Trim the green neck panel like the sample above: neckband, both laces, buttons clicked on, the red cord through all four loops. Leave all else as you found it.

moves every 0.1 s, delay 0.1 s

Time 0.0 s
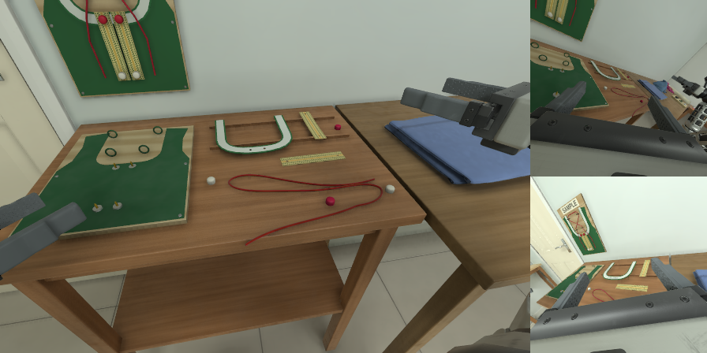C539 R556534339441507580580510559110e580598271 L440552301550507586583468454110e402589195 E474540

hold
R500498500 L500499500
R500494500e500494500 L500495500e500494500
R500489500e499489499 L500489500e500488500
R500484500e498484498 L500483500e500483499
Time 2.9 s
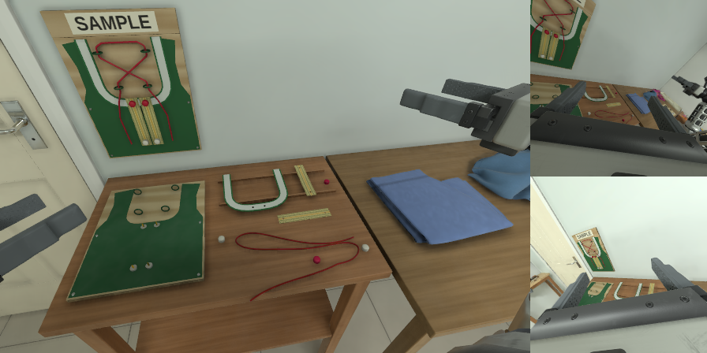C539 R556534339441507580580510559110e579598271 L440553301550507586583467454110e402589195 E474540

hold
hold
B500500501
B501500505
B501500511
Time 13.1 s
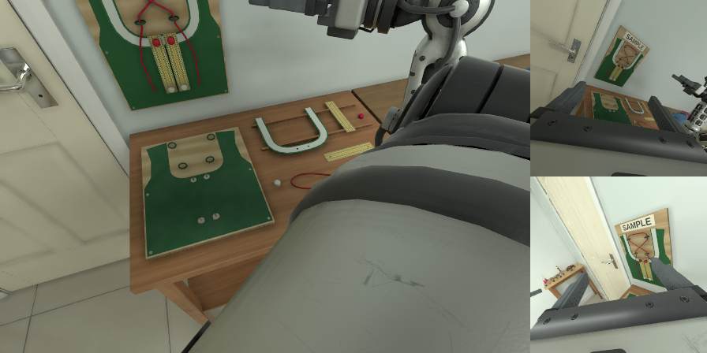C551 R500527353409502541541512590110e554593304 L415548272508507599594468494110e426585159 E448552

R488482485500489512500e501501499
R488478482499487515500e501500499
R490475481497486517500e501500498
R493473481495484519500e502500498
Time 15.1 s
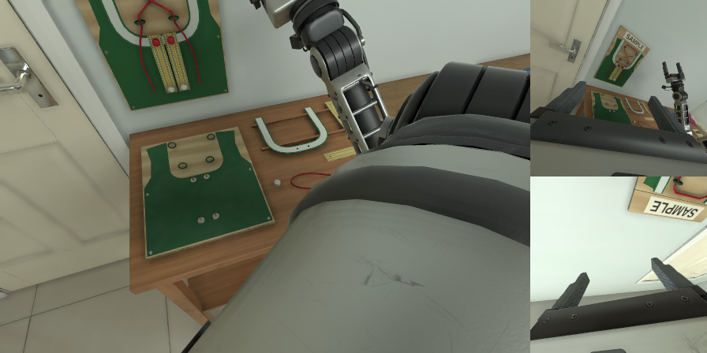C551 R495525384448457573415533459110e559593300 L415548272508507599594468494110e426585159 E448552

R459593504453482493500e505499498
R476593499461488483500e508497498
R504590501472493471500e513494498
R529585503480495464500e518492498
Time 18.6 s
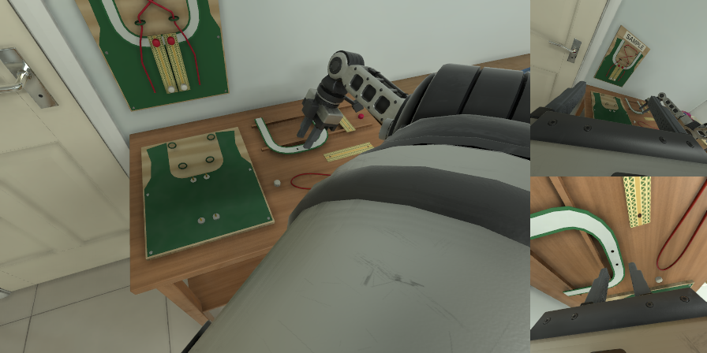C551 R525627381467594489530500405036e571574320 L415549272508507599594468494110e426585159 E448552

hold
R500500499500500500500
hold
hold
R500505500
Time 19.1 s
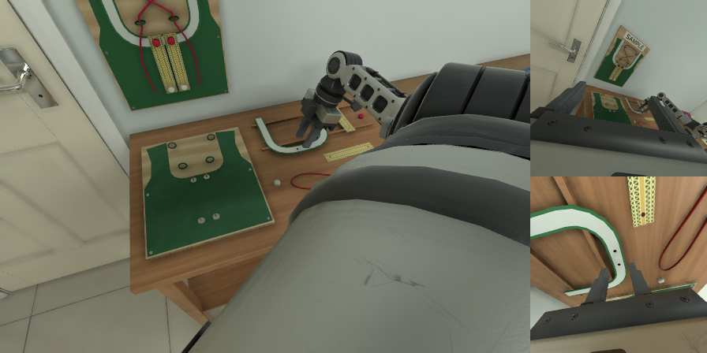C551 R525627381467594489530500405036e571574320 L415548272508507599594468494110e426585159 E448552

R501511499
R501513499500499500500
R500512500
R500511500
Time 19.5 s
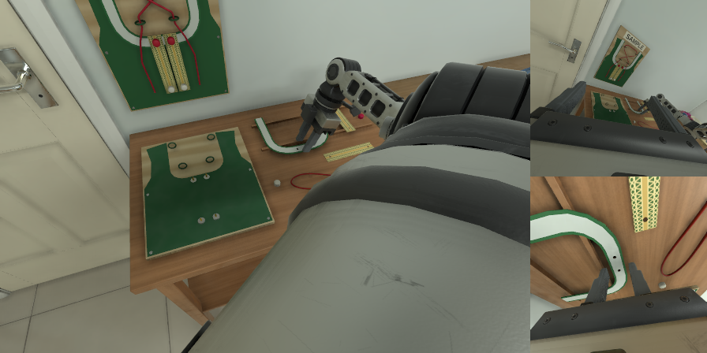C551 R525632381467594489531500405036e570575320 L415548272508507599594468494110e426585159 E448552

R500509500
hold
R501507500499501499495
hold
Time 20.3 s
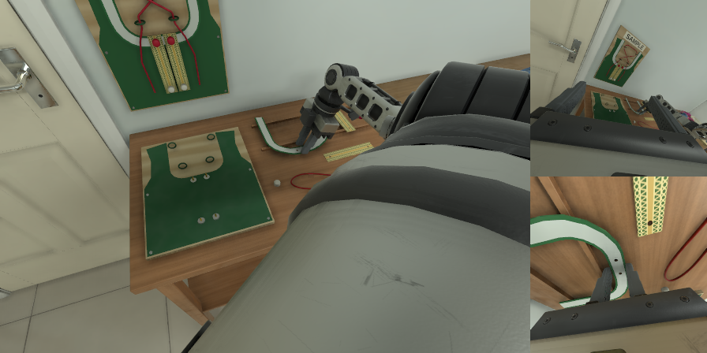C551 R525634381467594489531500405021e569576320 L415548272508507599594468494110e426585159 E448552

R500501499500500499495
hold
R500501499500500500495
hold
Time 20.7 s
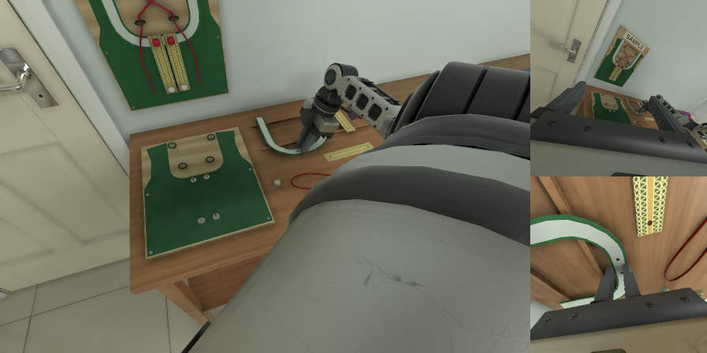C551 R525634381468594490531500405012e569576320 L415548272508507599594468494110e426585159 E448552

R500501500499500500497
hold
R500501500500500500497
hold
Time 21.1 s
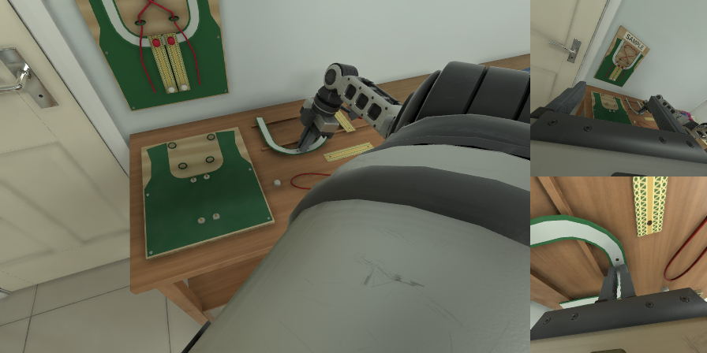C551 R525634381468594489531500405000e569576320 L415548272508507599594468494110e426585159 E448552

hold
hold
R500495499500500500536
R500488499
R501484498
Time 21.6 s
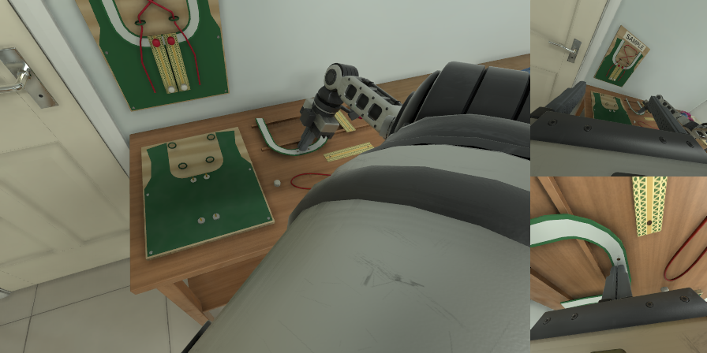C551 R525633380468594489531500405014e569576319 L415548272508507599594468494110e426585159 E448552

R502485496
R502491497
hold
hold
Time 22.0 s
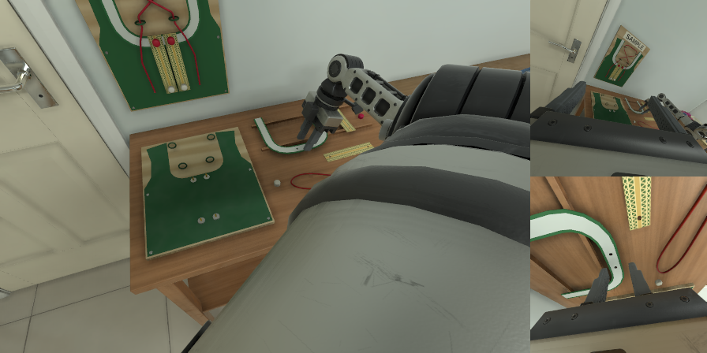C551 R526628379468594490531500405036e572574319 L415548272508507599594468494110e426585159 E448552

hold
hold
R499504503500500500496
R498508505
R498509504
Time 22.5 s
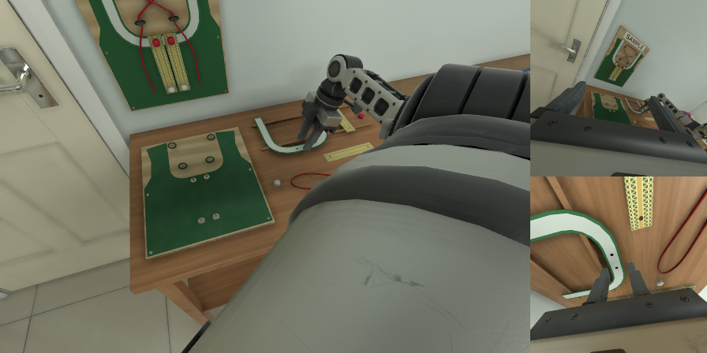C551 R525629380468594489531500405032e571574319 L415548272508507599594468494110e426585159 E448552

R499508501
R499505500
hold
hold
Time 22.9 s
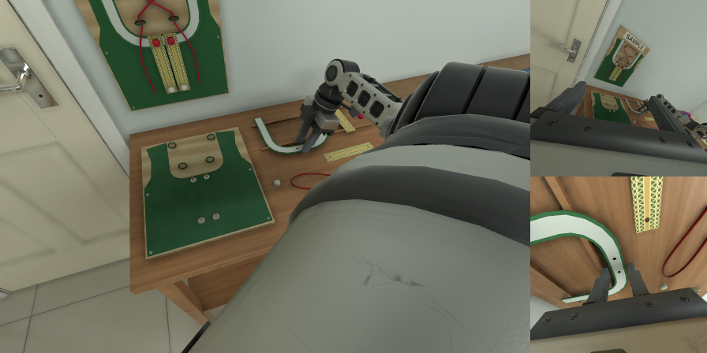C551 R525631381468594489531500405032e570575320 L415548272508507599594468494110e426585159 E448552

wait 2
R500503500
R500505500
R500506500
R500506500
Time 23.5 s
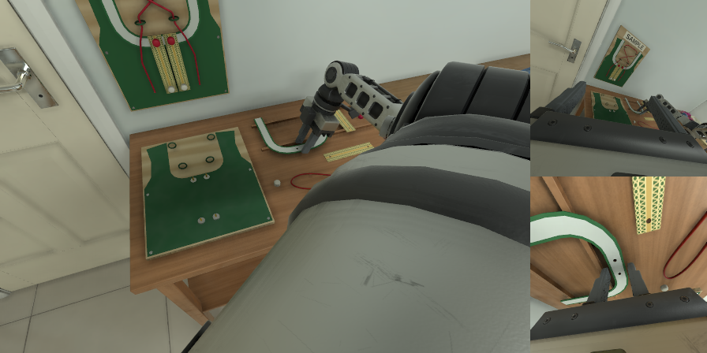C551 R525633381468594489531500405032e569575320 L415548272508507599594468494110e426585159 E448552

hold
hold
hold
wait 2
R500500500500499500495
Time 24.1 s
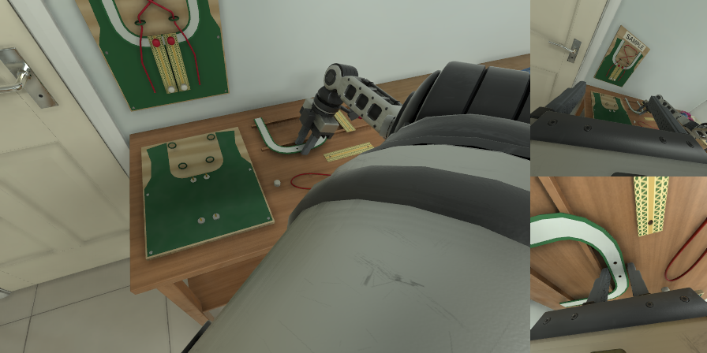C551 R525634381468594489531500405032e569576320 L415548272508507599594468494110e426585159 E448552

hold
R500500500500500500495
hold
R500500500500500500495
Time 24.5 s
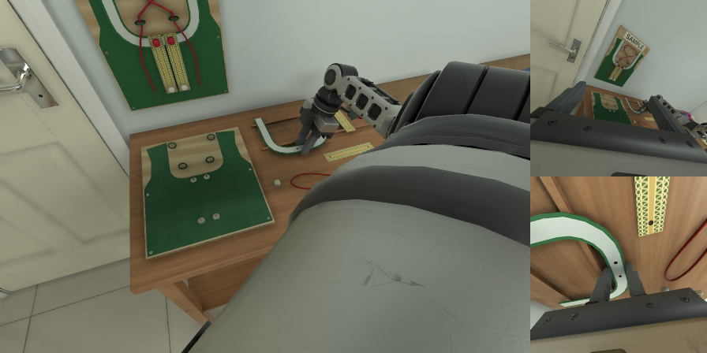C551 R525634381468594489532500405026e569576320 L415548272508507599594468494110e426585159 E448552

hold
hold
hold
R500490500
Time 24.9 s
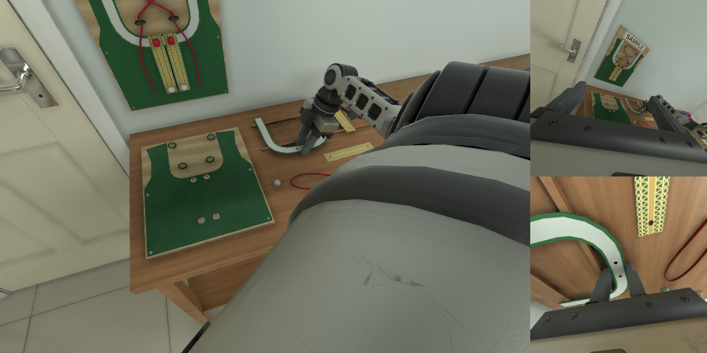C551 R525634381468594489532500405026e569576320 L415548272508507599594468494110e426585159 E448552

R500480500
R500473500
R498470500
R491471497
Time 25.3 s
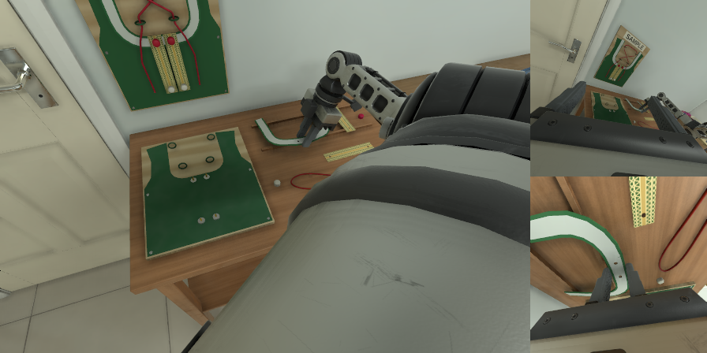C551 R525625381468594489532500405026e571574320 L415548272508507599594468494110e426585159 E448552

R481474494
R468484490
R458495487
R454501486
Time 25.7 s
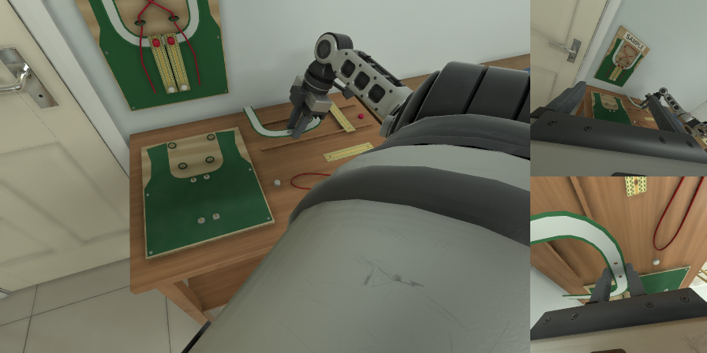C551 R514616377468594489532500405026e570572322 L415548272508507599594468494110e426585159 E448552

R454501487
R454501486
R454501486
R454501486e471512504
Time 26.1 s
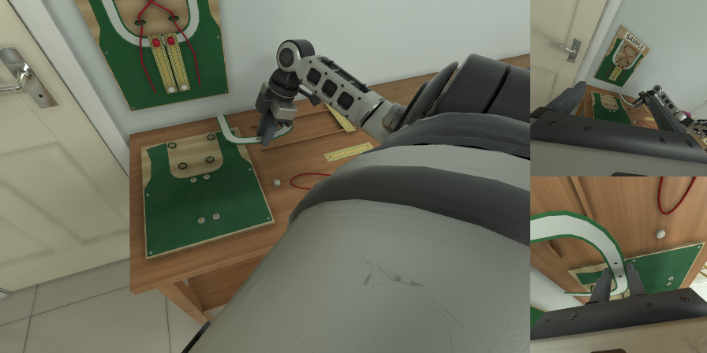C551 R492617371468594489532500405026e559577326 L415548272508507599594468494110e426585159 E448552

R454501486
R454501486
R455501486
R455502486
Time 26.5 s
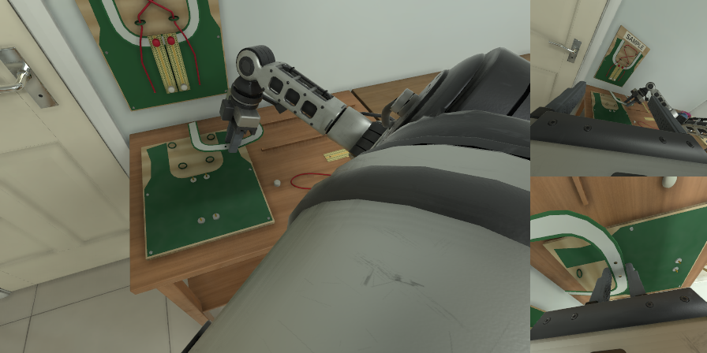C551 R472617365468594489532500405026e545581327 L415548272508507599594468494110e426585159 E448552

R455502486
R458501487
R465500490
R480500494
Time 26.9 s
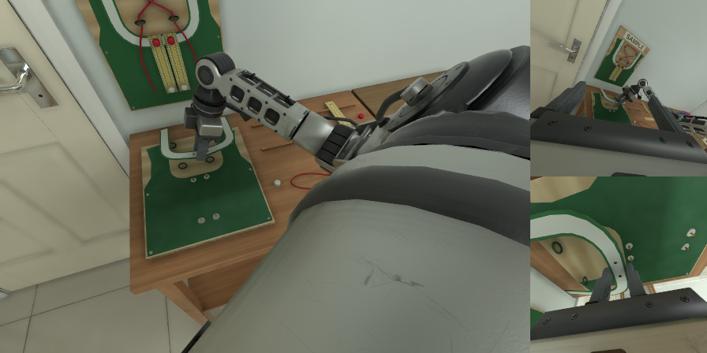C551 R456617360468594489532500405026e534582327 L415548272508507599594468494110e426585159 E448552

hold
R500500500
hold
hold
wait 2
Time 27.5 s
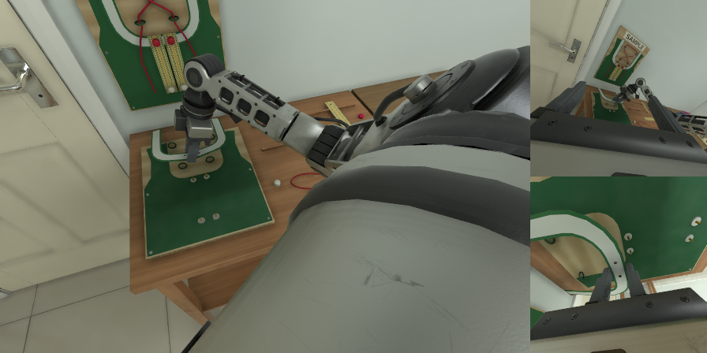C551 R452617359468594489532500405026e530582327 L415548272508507599594468494110e426585159 E448552

R503507493
R505515487
R506520485
R505521487
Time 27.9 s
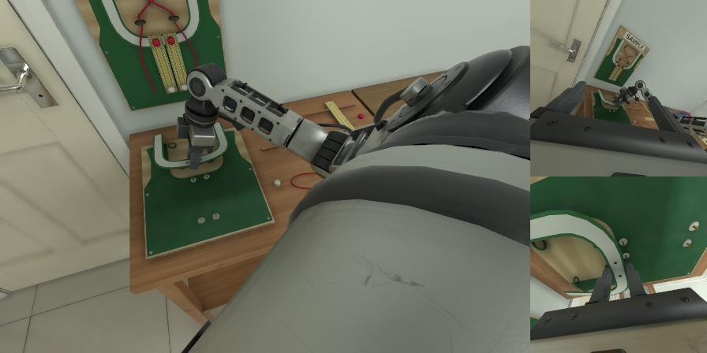C551 R454623354468594489532500405026e533585324 L415548272508507599594468494110e426585159 E448552

R503519491
R502517496
R501513499
R500509500
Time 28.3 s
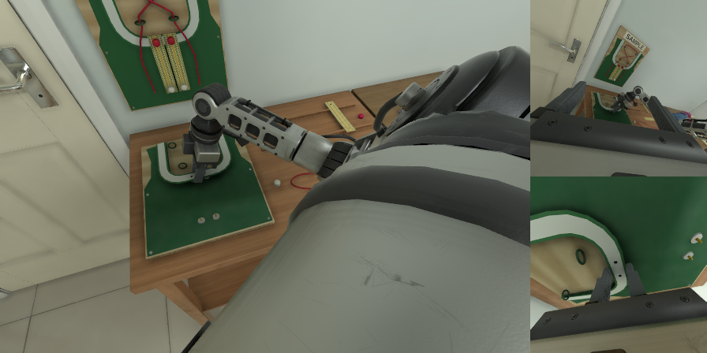C551 R455630352468594489532500405026e535587322 L415548272508507599594468494110e426585159 E448552

hold
hold
R500500500
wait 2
R500500500500500500510
R500500500500500500509
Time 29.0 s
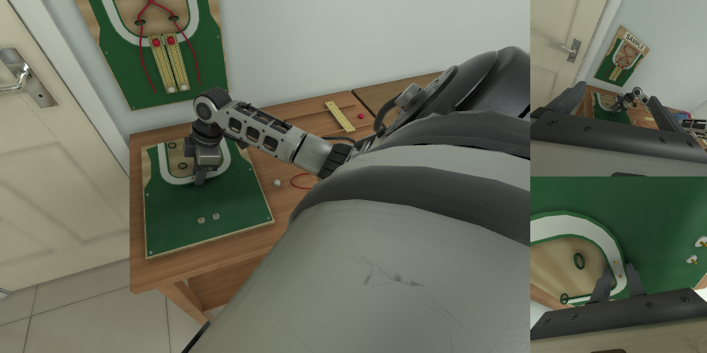C551 R455631352468594489532500405026e535587322 L415548272508507599594468494110e426585159 E448552

hold
hold
R500495500
R500486500
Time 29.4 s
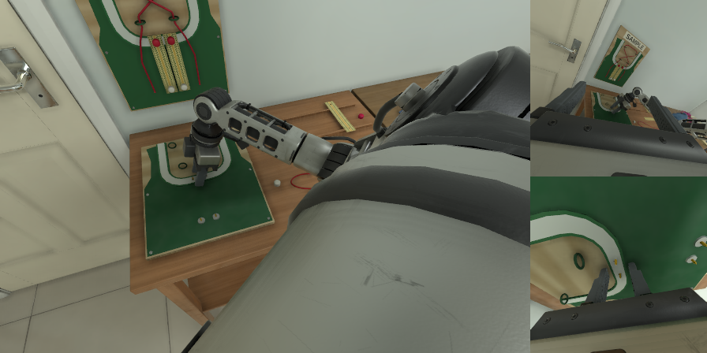C551 R455631352468594489532500405035e535587322 L415548272508507599594468494110e426585159 E448552

R504477503500502500506e501498503
R510472507500505500500
R521477513500509500500
R532489520500514500500
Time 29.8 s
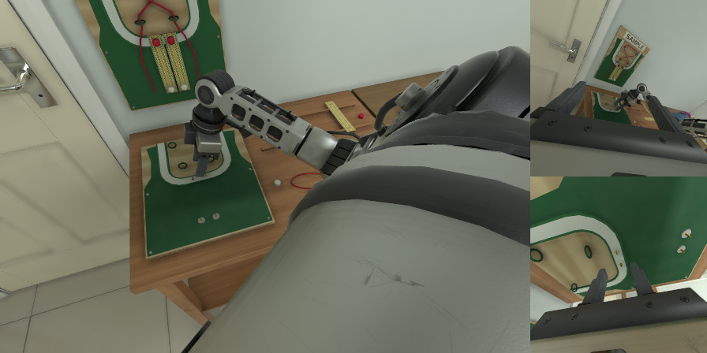C551 R458621354467594491527500404041e536586323 L415548272508507599594468494110e426585159 E448552

R539498524500517501500
R541500525500518501500
R541500525500519500500
R541500525500519500500
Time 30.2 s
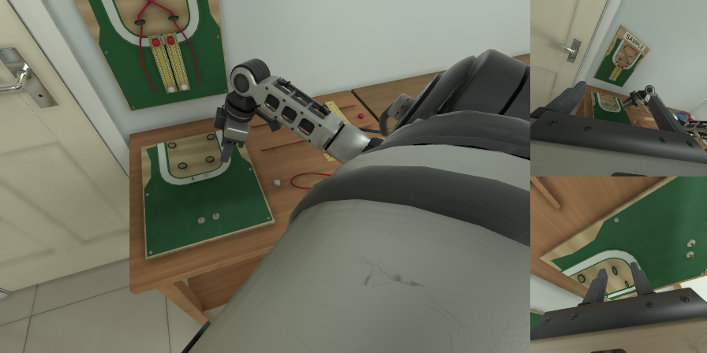C551 R477619366465594501498500400041e551584321 L415548272509507599594468494110e426585159 E448552

R541501525501518500500e522499490
R541501525501518500500
R542500525500518500500
R542500526500518501500
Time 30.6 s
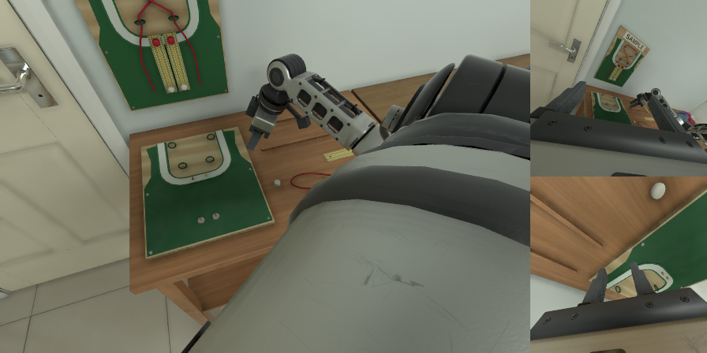C551 R493620375466593510474501403041e559584318 L415548272508507599594468494110e426585159 E448552

R542501525501518501500
R542501525501518500500
R542500525500518500500
R542500525500519500500
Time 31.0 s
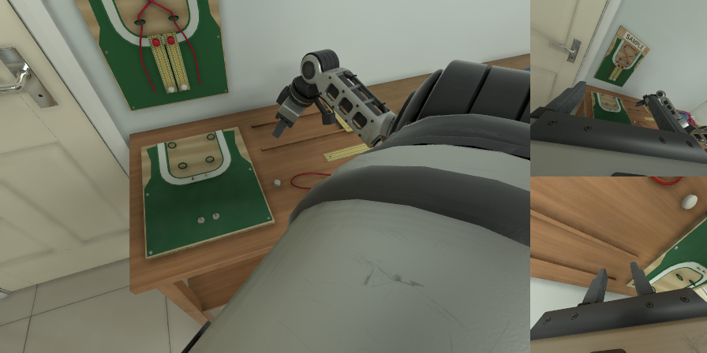C551 R511620386469593520449501414041e565582315 L415548272508507599594468494110e426585159 E448552

R542500525501519500500
R542500525501518500500
R542500525500518500500
R542500524500518500500
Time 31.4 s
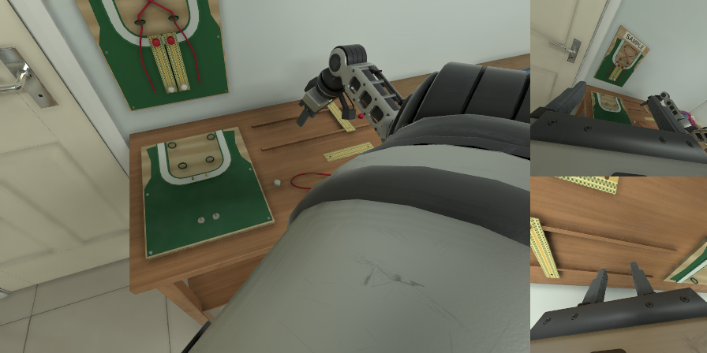C551 R532620399476593528425500434041e568580315 L415548272508507599594468494110e426585159 E448552

R542500524501519500500
R542500525501519500500
R541502524500518500500
R540505523500517500500
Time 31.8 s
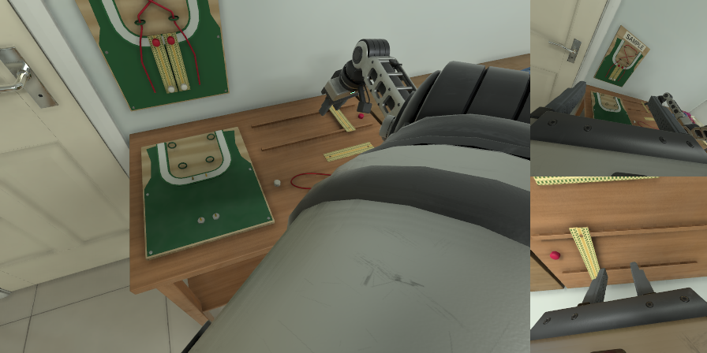C551 R550620409484593534410500457041e569577319 L415548272508507599594468494110e426585159 E448552

R531509518501513500500
R516515508501507500500
R505515502
hold
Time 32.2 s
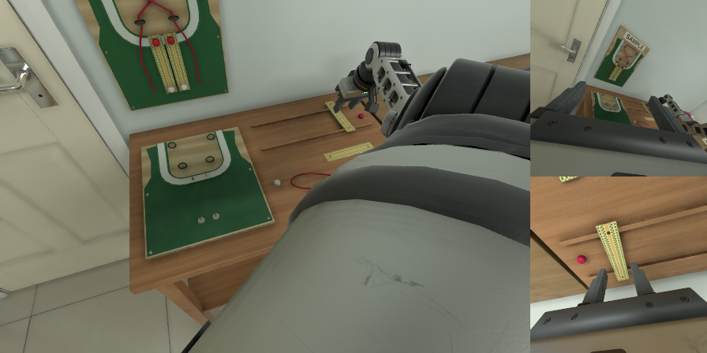C551 R559626414488592537405500469041e567575321 L415548272508507599594468494110e426585159 E448552

hold
R499500500
hold
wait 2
R499507503500500500497
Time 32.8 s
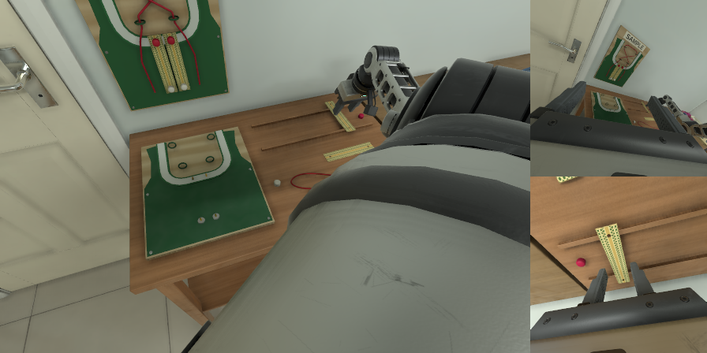C551 R559626414488592537405500469041e567576321 L415548272508507599594468494110e426585159 E448552

R499515505
R499516505
R499513502
R500508500
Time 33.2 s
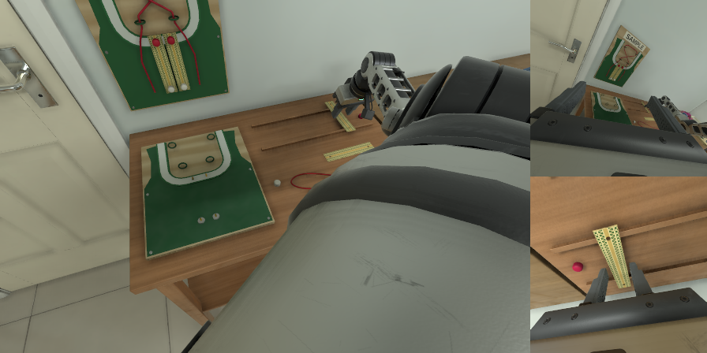C551 R558631415488592537405500469038e565575323 L415548272508507599594468494110e426585159 E448552

hold
hold
R500499500500500500495
hold
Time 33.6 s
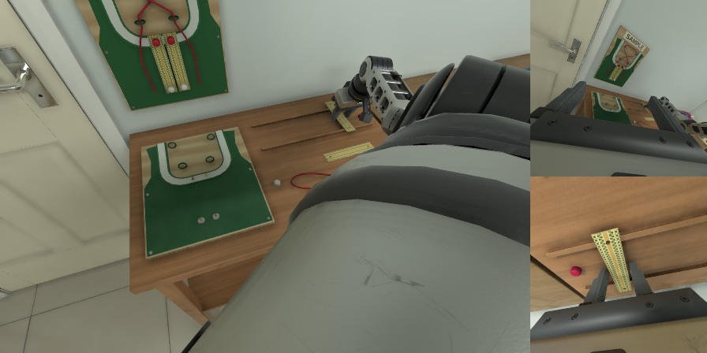C551 R558633415488592537405500469036e564576323 L415548272508507599594468494110e426585159 E448552

R500500500500500500495
hold
R500500500500500500495
hold
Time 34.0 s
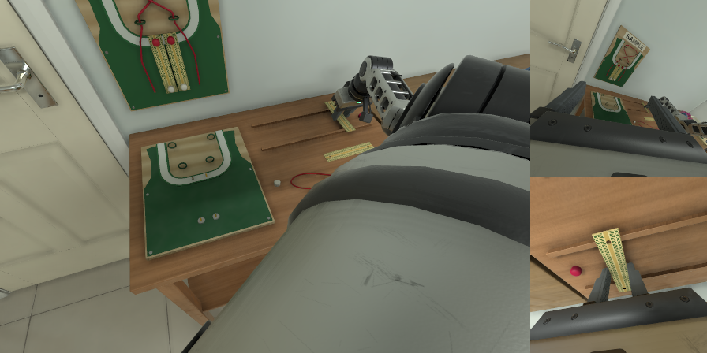C551 R558633415488592537405500469030e564576323 L415548272508507599594468494110e426585159 E448552

hold
hold
R500491500
R499481500
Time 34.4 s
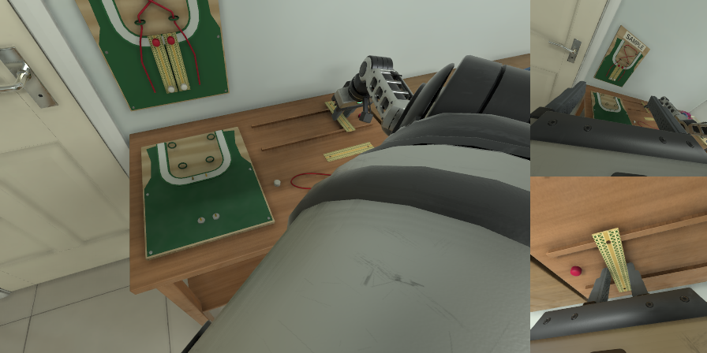C551 R558632415488592537405500469030e565576323 L415548272508507599594468494110e426585159 E448552

R494475494
R486476487
R475485477
R466495468
